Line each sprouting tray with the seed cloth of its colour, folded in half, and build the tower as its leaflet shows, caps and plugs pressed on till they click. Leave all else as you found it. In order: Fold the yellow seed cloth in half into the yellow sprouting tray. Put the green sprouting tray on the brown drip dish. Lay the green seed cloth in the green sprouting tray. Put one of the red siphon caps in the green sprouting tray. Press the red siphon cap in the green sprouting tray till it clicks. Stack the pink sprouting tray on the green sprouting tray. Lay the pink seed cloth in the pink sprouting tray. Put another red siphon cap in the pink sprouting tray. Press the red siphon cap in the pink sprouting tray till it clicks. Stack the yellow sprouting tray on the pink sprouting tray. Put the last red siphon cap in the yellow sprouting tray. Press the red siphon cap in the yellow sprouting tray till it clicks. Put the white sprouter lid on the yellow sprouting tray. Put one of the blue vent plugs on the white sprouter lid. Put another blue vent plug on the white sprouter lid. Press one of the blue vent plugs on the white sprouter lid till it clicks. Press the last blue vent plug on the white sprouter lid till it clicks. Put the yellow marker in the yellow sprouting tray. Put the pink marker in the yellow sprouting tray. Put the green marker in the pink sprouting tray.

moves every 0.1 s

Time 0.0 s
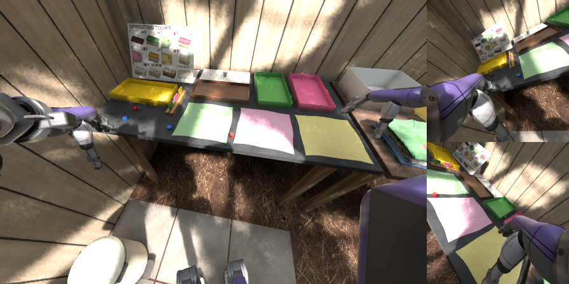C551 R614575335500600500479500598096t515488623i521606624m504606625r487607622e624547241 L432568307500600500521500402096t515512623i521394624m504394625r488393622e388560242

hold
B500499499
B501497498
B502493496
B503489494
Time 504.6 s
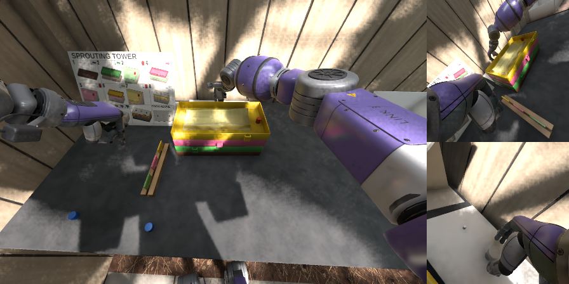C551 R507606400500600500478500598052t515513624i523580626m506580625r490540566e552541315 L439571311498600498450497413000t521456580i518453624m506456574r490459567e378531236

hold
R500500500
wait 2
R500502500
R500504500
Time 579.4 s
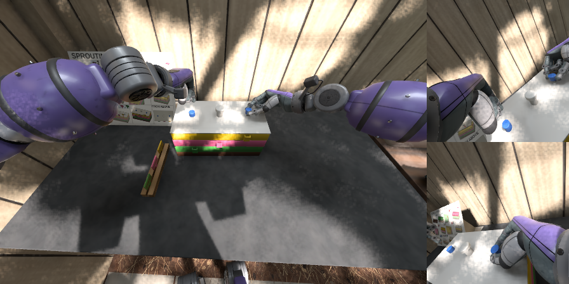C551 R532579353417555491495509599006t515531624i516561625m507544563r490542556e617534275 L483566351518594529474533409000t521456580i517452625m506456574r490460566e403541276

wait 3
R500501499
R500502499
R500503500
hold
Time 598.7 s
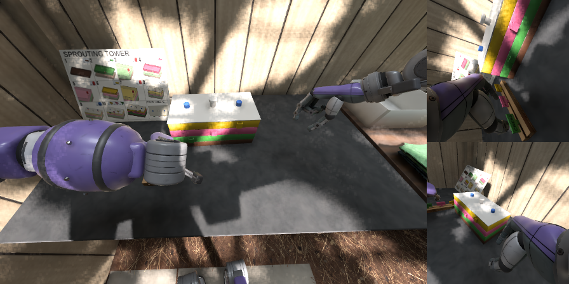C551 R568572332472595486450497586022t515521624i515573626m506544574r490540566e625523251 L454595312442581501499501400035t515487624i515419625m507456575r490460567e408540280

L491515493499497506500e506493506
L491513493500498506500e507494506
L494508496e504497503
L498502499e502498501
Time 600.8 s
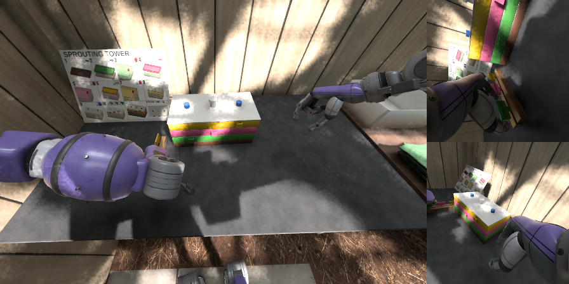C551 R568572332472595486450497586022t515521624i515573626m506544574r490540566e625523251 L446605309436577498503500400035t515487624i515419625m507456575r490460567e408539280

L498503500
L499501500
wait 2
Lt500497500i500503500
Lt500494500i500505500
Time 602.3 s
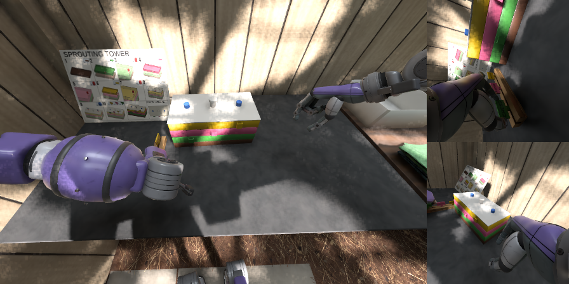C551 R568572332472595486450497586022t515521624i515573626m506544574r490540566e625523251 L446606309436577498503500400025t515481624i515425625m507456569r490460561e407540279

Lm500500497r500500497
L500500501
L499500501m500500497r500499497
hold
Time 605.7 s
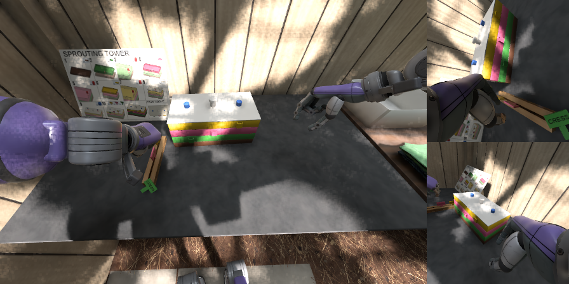C551 R568571332472595486450497586022t515521624i515573626m506544574r490540566e625523251 L445590319454587518446489417010t515472624i515436625m506457574r490460566e390518262

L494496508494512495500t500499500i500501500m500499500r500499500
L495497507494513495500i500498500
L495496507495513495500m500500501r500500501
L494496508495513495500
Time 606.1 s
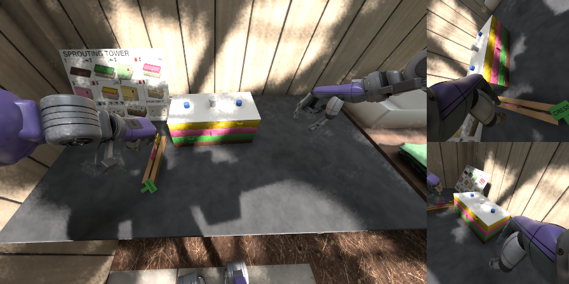C551 R568571332472595486450497586022t515521624i515573626m506544574r490540566e625523251 L443588322464591519430487430010t515471624i516436625m506456574r490459566e387515256

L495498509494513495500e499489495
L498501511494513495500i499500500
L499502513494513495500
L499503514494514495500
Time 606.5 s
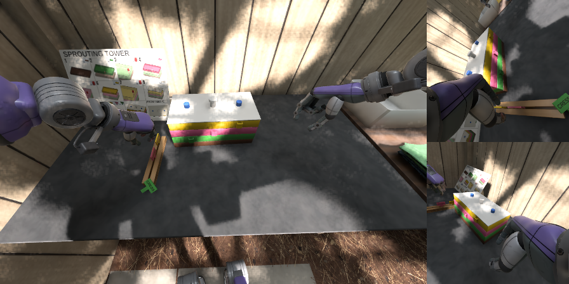C551 R568571332472595486450497586022t515521624i515573626m506544574r490540566e625523251 L443589327475595516417487446010t515471624i515436625m506457575r490460566e387512256

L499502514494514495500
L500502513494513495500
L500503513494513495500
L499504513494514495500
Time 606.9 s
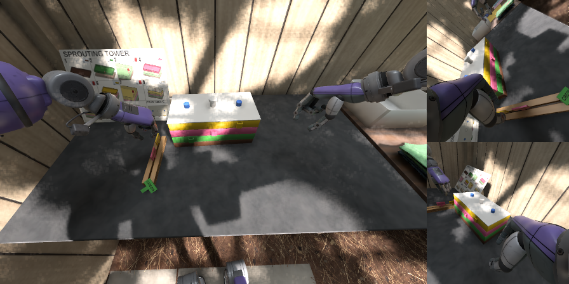C551 R568571332472595486450497586022t515521624i515573626m506544574r490540566e625523251 L443590333485598512407490464010t515471624i515436625m506457575r490460566e389516261

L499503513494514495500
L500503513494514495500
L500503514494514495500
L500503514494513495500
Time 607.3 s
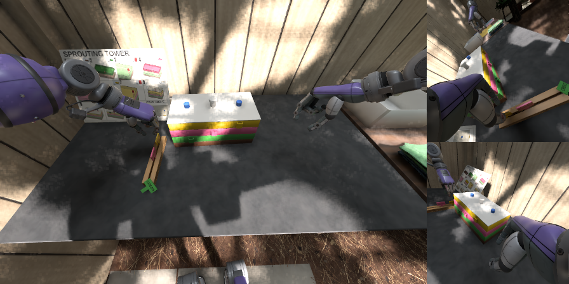C551 R568571332472595486450497586022t515521624i515573626m506544574r490540566e625523251 L443591339494600505401495485010t515471624i515436625m506457575r490460566e394524268

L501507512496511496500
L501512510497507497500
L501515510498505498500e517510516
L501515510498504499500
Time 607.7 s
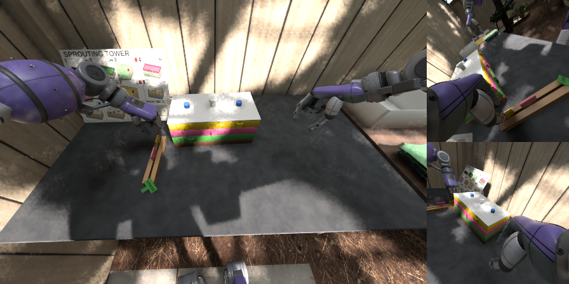C551 R568572332472595486450497586022t515521624i515573626m506544574r490540566e625523251 L444596343500600501400500496010t515471624i515436625m506457575r490460566e402530276

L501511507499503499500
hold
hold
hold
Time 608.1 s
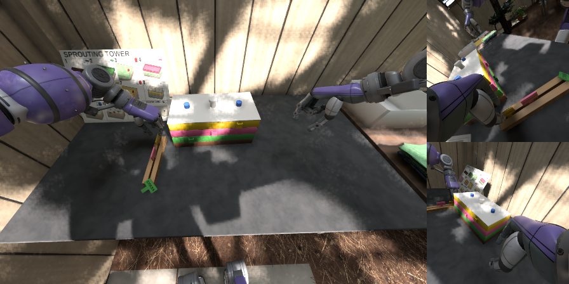C551 R568572332472595486450497586022t515521624i515573626m506544574r490540566e625523251 L444599344500600500400500498010t515471624i515436625m506457575r490460566e405532279

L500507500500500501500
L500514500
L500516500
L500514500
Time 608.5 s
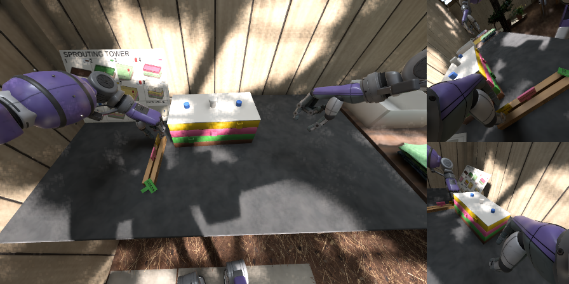C551 R567572332472595486450497586022t515521624i515573626m506544574r490540566e625523251 L444604344500600500400500498010t515471624i515436625m506457575r490460566e406535279

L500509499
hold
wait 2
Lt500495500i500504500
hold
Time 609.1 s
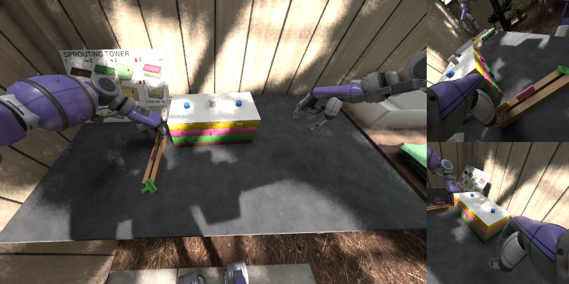C551 R567572332472595486450497586022t515521624i515573626m506544574r490540566e625523251 L444605344500600500400500498010t515471624i515436625m506457575r490460566e406536279

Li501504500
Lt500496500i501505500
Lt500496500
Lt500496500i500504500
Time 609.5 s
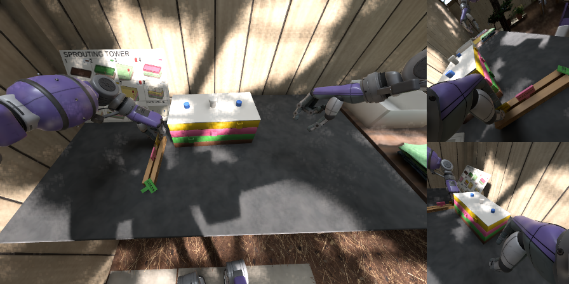C551 R568572332472595486450497586022t515521624i515573626m506544574r490540566e625523251 L444605344500600500400500498000t515465624i516442625m506457575r490460566e406536279

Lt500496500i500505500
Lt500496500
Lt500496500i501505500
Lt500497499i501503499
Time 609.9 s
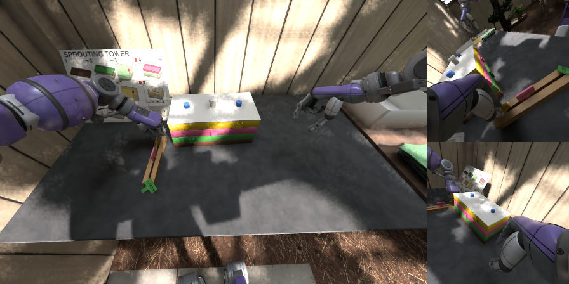C551 R567572332472595486450497586022t515521624i515573626m506544574r490540566e625523251 L444605344500600500400500498000t515462625i516445626m506457575r490460566e406536279

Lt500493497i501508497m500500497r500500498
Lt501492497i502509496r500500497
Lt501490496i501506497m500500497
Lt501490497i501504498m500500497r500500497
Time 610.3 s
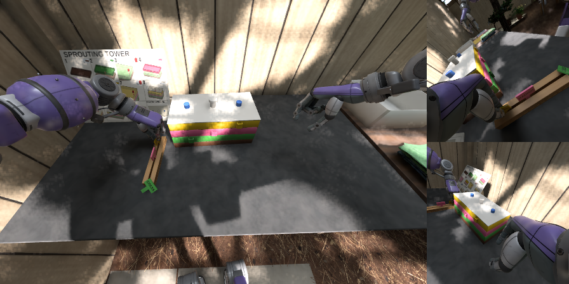C551 R567572332472595486450497586022t515521624i515573626m506544574r490540566e625523251 L444605344500600500400500498000t515463625i517449625m506457572r490460563e406536279

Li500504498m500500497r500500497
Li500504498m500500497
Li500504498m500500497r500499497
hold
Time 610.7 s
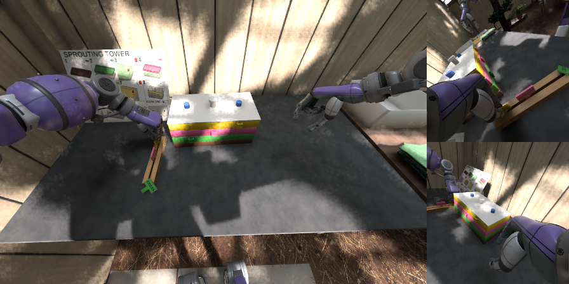C551 R567572332472595486450497586022t515521624i515573626m506544574r490540566e625523251 L444605344500600500400500498000t515463625i517449625m506457569r490459561e406536279

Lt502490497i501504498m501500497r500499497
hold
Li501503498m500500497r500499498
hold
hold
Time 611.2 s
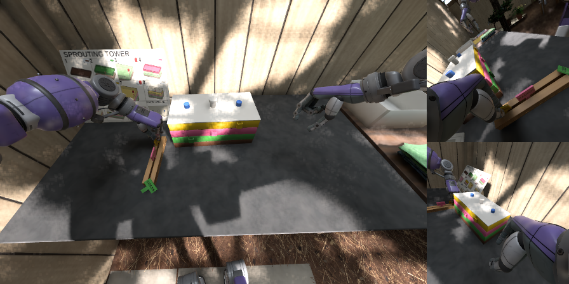C551 R567572332472595486450497586022t515521624i515573626m506544574r490540566e625523251 L444605344500600500400500498000t515463625i517449625m506457564r490458557e406536279

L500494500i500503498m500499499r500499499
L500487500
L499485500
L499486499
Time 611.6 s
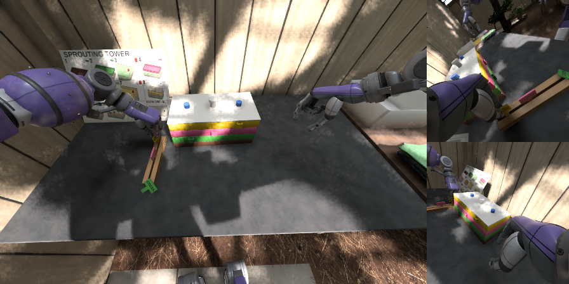C551 R567572332472595486450497586022t515521624i515573626m506544574r490540566e625523251 L444600344500600500400500498000t515463625i517449625m506456563r490457556e405534278

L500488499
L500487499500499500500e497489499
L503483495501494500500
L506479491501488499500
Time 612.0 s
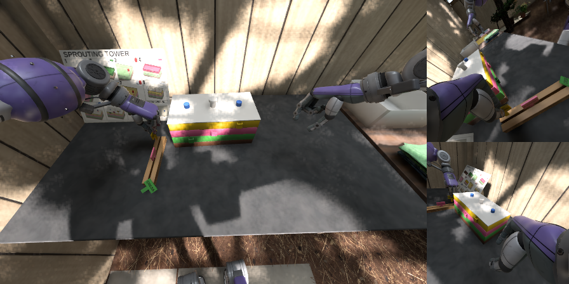C551 R567572332472595486450497586022t515521624i515573626m506544574r490540566e625523251 L444594342499600501400500491000t515463625i517449625m506456563r490457556e402529276

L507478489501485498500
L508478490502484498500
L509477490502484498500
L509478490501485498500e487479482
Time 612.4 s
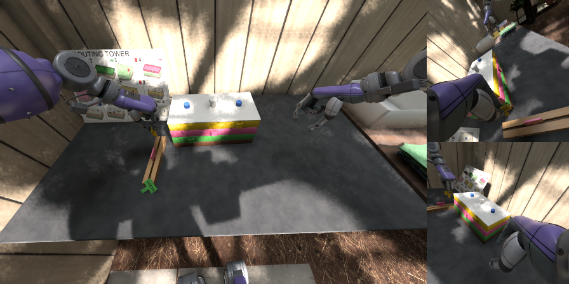C551 R568572332472595486450497586022t515521624i515573626m506544574r490540566e625523251 L448585339501600503404502471000t515463625i517449625m506456563r490457556e394522268

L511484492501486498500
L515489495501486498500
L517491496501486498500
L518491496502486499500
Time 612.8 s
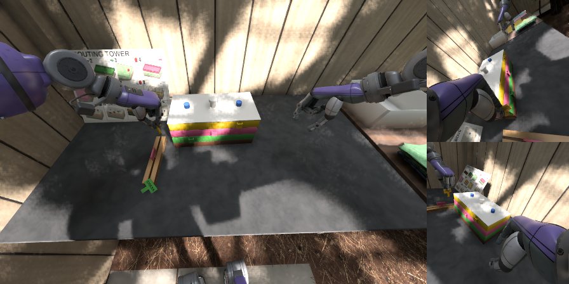C551 R568572332472595486450497586022t515521624i515573626m506544574r490540566e625523251 L454579336503600505413505451000t515463625i517449625m506456563r490457556e392515264

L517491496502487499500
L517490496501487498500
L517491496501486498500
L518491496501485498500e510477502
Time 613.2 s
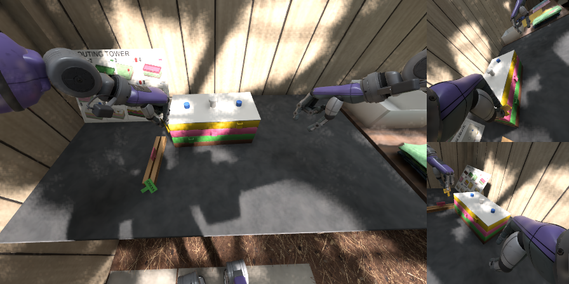C551 R568572332472595486450497586022t515521624i515573626m506544574r490540566e625523251 L462575334503600509426509433000t515463625i517449625m506456563r490457556e394505263

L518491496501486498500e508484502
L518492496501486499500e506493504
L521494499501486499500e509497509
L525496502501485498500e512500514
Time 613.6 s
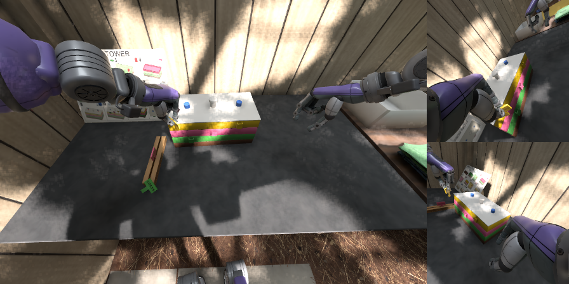C551 R568572332472595486450498586022t515521624i515573626m506544574r490540566e625523251 L471572333503599511442511419000t515463625i517449625m506456563r490457556e398500266

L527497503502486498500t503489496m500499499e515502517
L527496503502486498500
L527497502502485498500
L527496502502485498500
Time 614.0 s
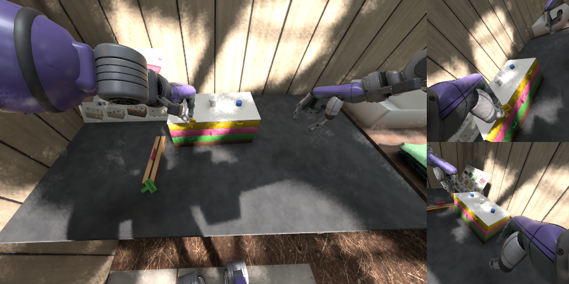C551 R568571332472595486450497586022t515521624i515573626m506544574r490540566e625523251 L483570335503599515461515409000t516463624i517449625m506455562r490457556e405501274

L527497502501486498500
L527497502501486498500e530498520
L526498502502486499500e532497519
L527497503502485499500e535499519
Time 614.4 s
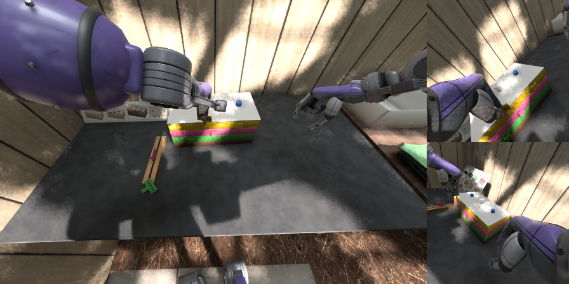C551 R568572332472595486450497586022t515521624i515573626m506544574r490540566e625523251 L494569336502598517481517403000t516463624i517449625m506455562r490457556e418501282

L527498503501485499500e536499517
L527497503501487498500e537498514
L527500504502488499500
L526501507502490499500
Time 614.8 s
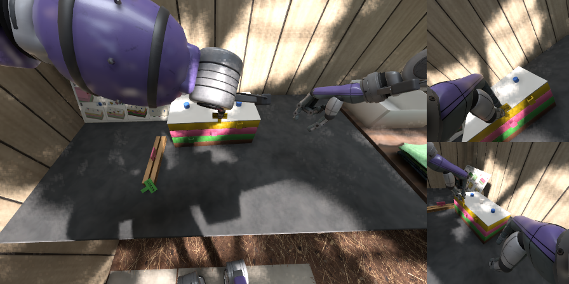C551 R567572332472595486450498586022t515521624i515573626m506544574r490540566e625523251 L506568338500598519501519402000t516463624i517449625m506455562r490457556e433501289

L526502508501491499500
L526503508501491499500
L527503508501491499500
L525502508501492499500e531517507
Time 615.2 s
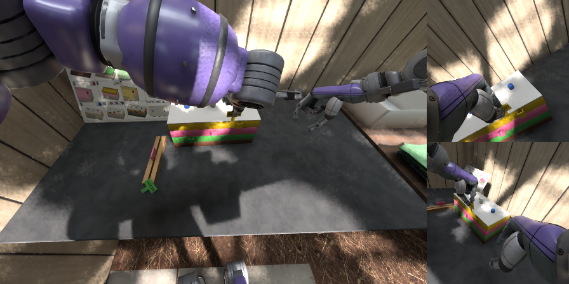C551 R568572332472595486450498586022t515521624i515573626m506544574r490540566e625523251 L516569341499598520513520403000t516463624i517449625m506455562r490457556e448505293

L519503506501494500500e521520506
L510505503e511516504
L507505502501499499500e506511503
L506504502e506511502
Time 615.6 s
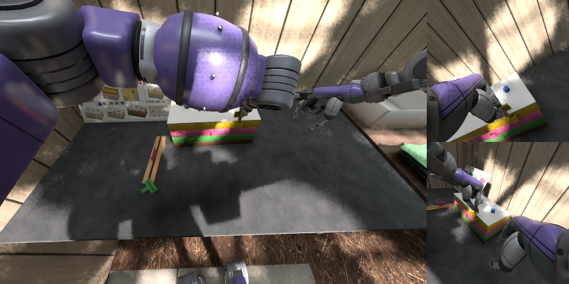C551 R568572332472595486450498586022t515521624i515573626m506544574r490540566e625523251 L522571343498598521519521404000t516463624i517449625m506455562r490457556e455512295

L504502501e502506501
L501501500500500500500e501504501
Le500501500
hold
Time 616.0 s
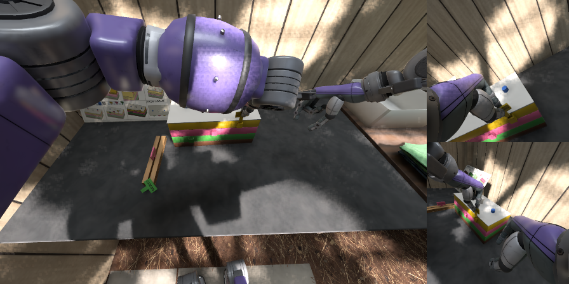C551 R568571331472595486450498586022t515521624i515573626m506544574r490540566e625523251 L523571343498598521519521404000t516463624i517449625m506455562r490457556e455513295

hold
hold
hold
L500500500500501500500
L500502501500504501500e497505501
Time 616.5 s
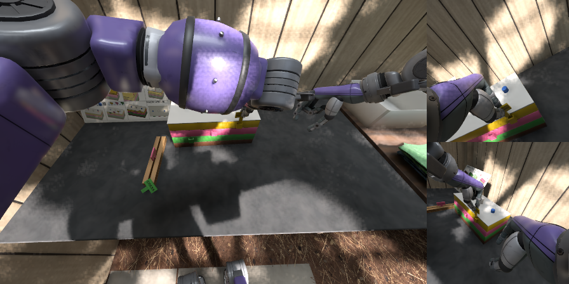C551 R567572332472595486450497586022t515521624i515573626m506544574r490540566e625523251 L523572343499598521518521404000t516463624i517449625m506455562r490457556e455514295

L500503501499506501500e492508501
L500503501499507501500e491508501
L500503502500505501500e494508501
L500504501e498513502
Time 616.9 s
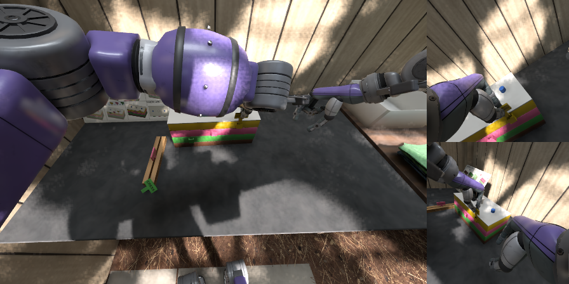C551 R568572332472595486450497586022t515521624i515573626m506544574r490540566e625523251 L523573344499598521510521403000t516463624i517448626m506455562r490457556e452517295

L501502502499501500500e498510501
L500503502e499510501
L499503501499500500500e500510501
L499503501e500511501
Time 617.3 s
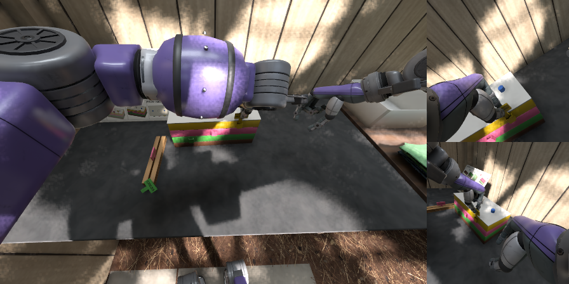C551 R568572332472595486450497586022t515521624i515573626m506544574r490540566e625523251 L523574344499598519509519402000t516463624i517448626m506455562r490457556e452521296

L500502501499500500500e498508500
L500504501t501490497i501503498e499510500
L500504501498500499500e499511500
L500504501497500499500e499510500
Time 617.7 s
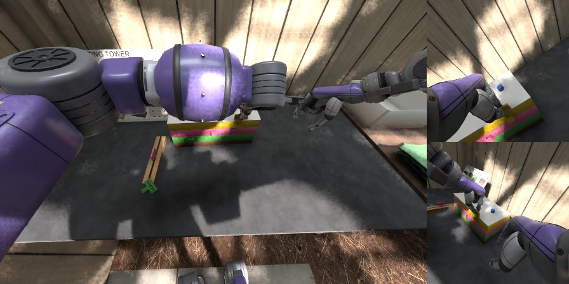C551 R567572332472595486450497586022t515521624i515573626m506544574r490540566e625523251 L523576345499599516509516402000t516463624i517448626m506455562r490457556e451526296

L500503501497500500500e501509500
L500503502497500500500e502509500
L500503502497500500500e501508500
L500504501498500500500
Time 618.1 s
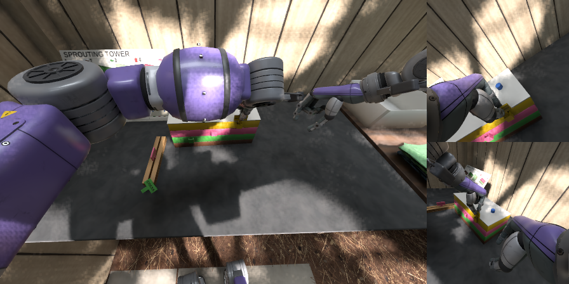C551 R567572332472595486450498586022t515521624i515573626m506544574r490540566e625523251 L523577345499599512509512401000t516463624i517448626m506455562r490457556e451530296

L500504500
L500503500499500500500
L500503501
hold
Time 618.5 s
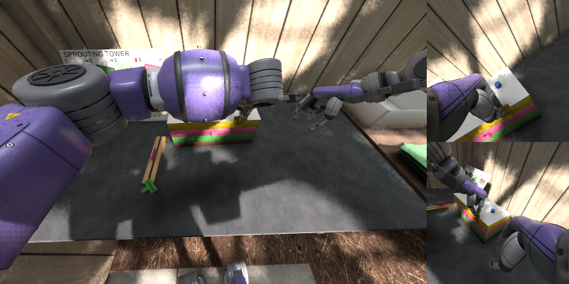C551 R567572332472595486450497586022t515521624i515573626m506544574r490540566e625523251 L523579345499599511509511401000t516463624i517448626m506455562r490457556e452531296

hold
hold
Lt500503500i500498501
Lt501502500
Lt501502499
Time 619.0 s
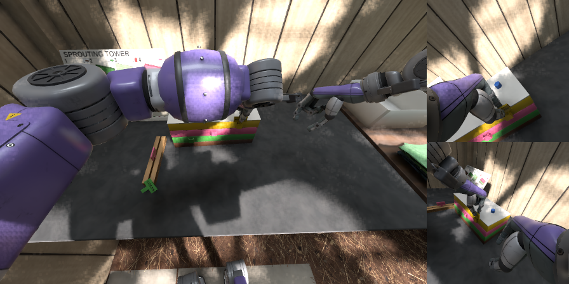C551 R568572332472595486450497586022t515521624i515573626m506544574r490540566e625523251 L523579345499599511509511401000t516464624i517448626m506455562r490457556e452531296

Lt501502499
Li501498501
Lt500505500
Lt499504501
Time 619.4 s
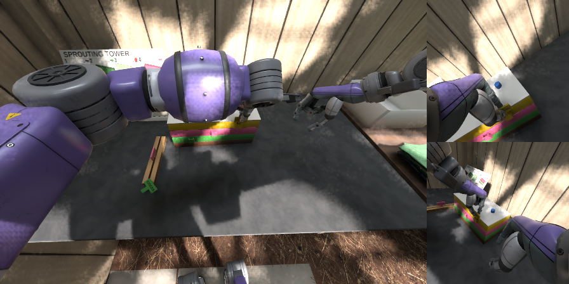C551 R568572332472595486450497586022t515521624i515573626m506544574r490540566e625523251 L523579345499599511509511401002t516467623i518446626m506455562r490457556e452531296

Lt499502501i501498501
hold
Lt499500500i501498500
hold
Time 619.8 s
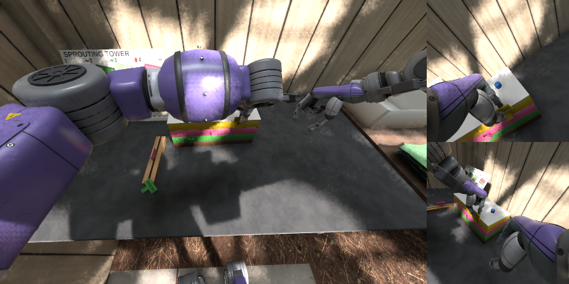C551 R568572332472595486450497586022t515521624i515573626m506544574r490540566e625523251 L523579345499599511509511401004t516469624i519445627m506455562r490457556e452531296

Li501498501
Lt500495500i498496500m500502512r500503510
L500497499t500501500i496489499
L500493499r500503507
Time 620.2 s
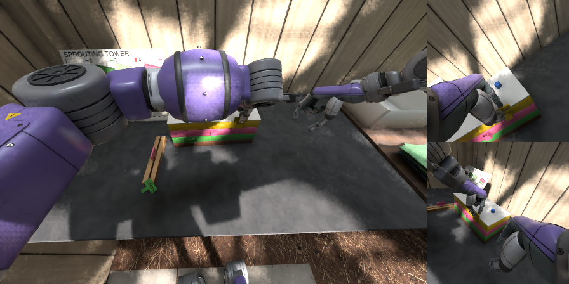C551 R568572332472595486450497586022t515521624i515573626m506544574r490540566e625523251 L523579345499599511509511401002t515468624i519444627m506457568r490459561e452531296

L500492500r500500503
L500492500
L500492500
L500491499
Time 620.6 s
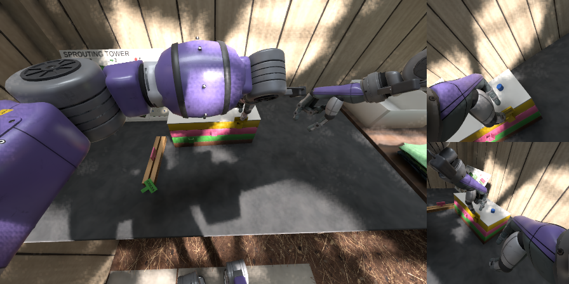C551 R568572332472595486450497586022t515521624i515573626m506544574r490540566e625523251 L523575345499599511509511401009t515470624i516436625m506457574r490460566e452529296

L496491497499502500500
L492492495499504500500
L490492494500505500500
L489493493500506500500
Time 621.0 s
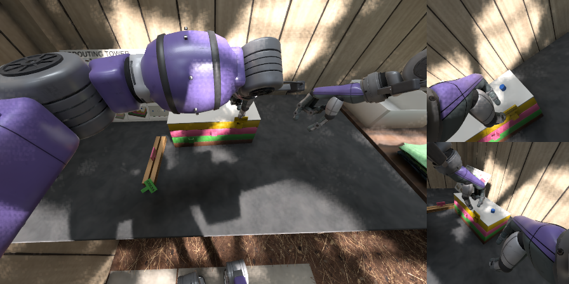C551 R568572332472595486450497586022t515521624i515573626m506544574r490540566e625523251 L520571343500599510504510401009t515471624i516436625m506457574r490460566e447527296

L484496492499510501500e475495497
L478500491499513501500e465497494
L474502491499515501500
L473502491499516501500
